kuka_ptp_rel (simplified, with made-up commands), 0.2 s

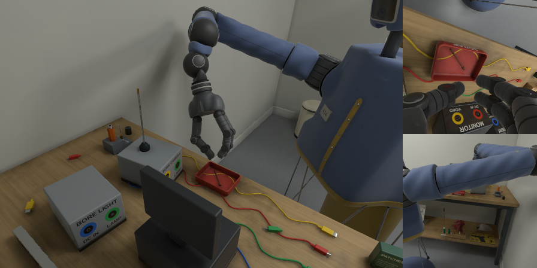R joints 108 34 -89 120 -57 28 38, 582 92 106, -19 53 -83, -84 35 41, 16, tips 0 -20 176, 15 19 178, -15 18 178. Torso joints 467. Base. Camera 715 666 552, -13 -83 -55, -99 13 3

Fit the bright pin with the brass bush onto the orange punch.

PTP_REL {A1 3.78, A2 -1.25, A3 -1.83, A4 -5.53, A5 -4.49, A6 8.76, A7 -13.42}
GRIP(16.0)
